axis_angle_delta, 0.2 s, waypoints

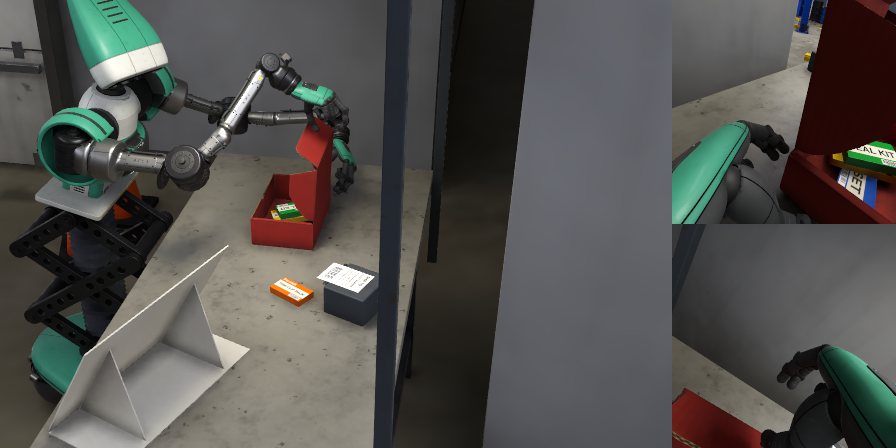R 672 24 1078, 26 3 -96, 96 4 27, 54, tips 15 12 124, 23 81 126, 6 82 125, -10 40 66, -21 39 59. L 641 147 836, -38 -60 -70, -84 54 0, 70, tips 15 -4 125, 24 -89 125, 6 -89 125, -10 -40 66, -21 -39 59. Base. Camera 1125 -2053 2071, -17 84 -52, 98 21 0

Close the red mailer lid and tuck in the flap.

right position: -0.1 0.0 -0.1; rotation: -0.23 0.97 -0.08 0.3; gripper: 5.4; thumb: 0.0 0.0 0.0; index: -0.1 0.0 0.0; middle: 0.0 0.0 0.0; ring: 0.0 0.0 -0.1; little: 0.0 0.0 0.0
left position: 0.0 -0.1 -0.1; gripper: 7.0; thumb: 0.0 -0.1 -0.1; index: 0.0 0.0 0.0; ring: 0.0 0.0 0.0; little: 0.0 0.0 0.0
